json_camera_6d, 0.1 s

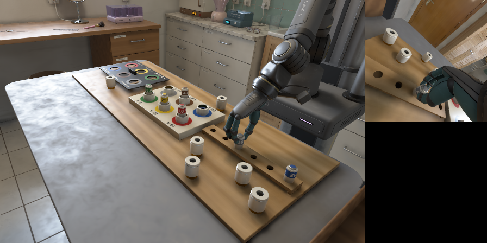R 142 38 629, -4 86 52, -93 15 -33, 15, tips 13 27 104, 20 55 105, 5 53 105. Base. Camera 408, 4 -86 -52
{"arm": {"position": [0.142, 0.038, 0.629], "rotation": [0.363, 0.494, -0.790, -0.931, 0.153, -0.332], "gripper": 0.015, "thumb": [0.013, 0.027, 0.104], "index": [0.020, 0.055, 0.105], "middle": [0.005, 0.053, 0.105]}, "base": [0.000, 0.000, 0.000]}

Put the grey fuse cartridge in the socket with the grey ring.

{"arm": {"position": [0.142, 0.030, 0.624], "rotation": [0.361, 0.494, -0.791, -0.932, 0.152, -0.330], "gripper": 0.000, "thumb": [0.014, 0.041, 0.100], "index": [0.019, 0.047, 0.102], "middle": [0.005, 0.047, 0.102]}, "base": [0.000, 0.000, 0.000]}
